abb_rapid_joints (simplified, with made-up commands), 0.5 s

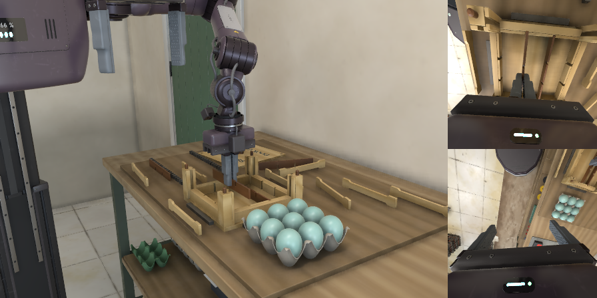R joints 153 -4 -140 99 -25 55 -164, 440 6 381, 1 -1 -100, 0 100 -1, 110. L joints 83 80 -113 122 -65 -16 108, 303 334 81, 0 0 -100, 34 94 0, 3. Torso joints 848. Base. Camera 889 -352 416, -63 72 -28, 76 65 -3
T_ROB_R: MoveAbsJ [153.1,-3.7,-140.2,99.2,-25.5,55.0,-163.6], v10, fine, tool0;
T_ROB_R: g_MoveTo 110.0;
T_ROB_L: MoveAbsJ [82.8,80.4,-113.3,121.6,-64.7,-16.2,108.0], v10, fine, tool0;
T_ROB_L: g_MoveTo 3.2;
Set_torso [848.1];
Set_base [0.0,0.0,0.0];

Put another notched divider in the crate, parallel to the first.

T_ROB_L: MoveAbsJ [80.4,78.8,-114.3,119.3,-61.2,-17.3,106.6], v40, fine, tool0;
T_ROB_L: g_MoveTo 0.2;
Set_base [-0.2,-0.1,0.0];
